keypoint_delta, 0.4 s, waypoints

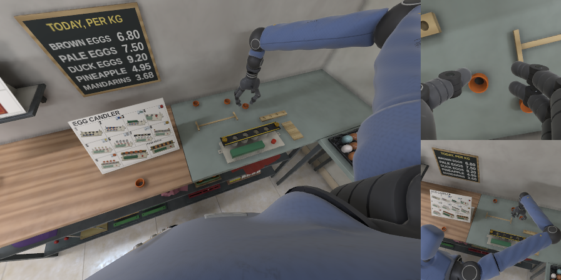R 218 683 741, 1 100 -1, -100 1 -3, 53, tips 0 -38 176, 15 37 178, -15 37 178. Base. Head -14 56. Camera 787, 0 83 55, 100 0 0

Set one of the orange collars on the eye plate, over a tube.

R431520570486500551514500455t500500500i500500500m500500500
